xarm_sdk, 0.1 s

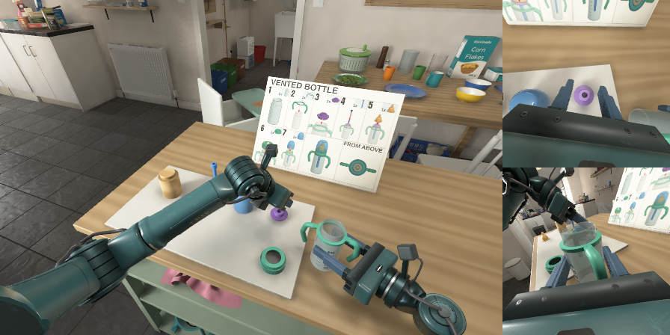R 459 -56 71, 54 83 -9, 84 -55 0, 59. L 562 72 74, 57 -28 -77, -43 -90 1, 46. Base. Head 16 38. Camera 112 23 529, 76 21 -62, 27 -96 0
right.set_servo_cartesian([458.6, -56.1, 71.1, -179.0, -84.9, 55.9])
right.set_gripper_position(456)
left.set_servo_cartesian([562.0, 71.7, 74.4, 179.3, -39.7, -25.0])
left.set_gripper_position(357)
base.move(0.0, 0.0, 0.0)
head.move(15.8, 38.3)

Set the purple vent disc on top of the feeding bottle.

right.set_servo_cartesian([458.4, -56.3, 67.4, -180.9, -84.3, 57.9])
right.set_gripper_position(359)
left.set_servo_cartesian([562.1, 71.4, 74.4, 179.2, -39.7, -25.0])
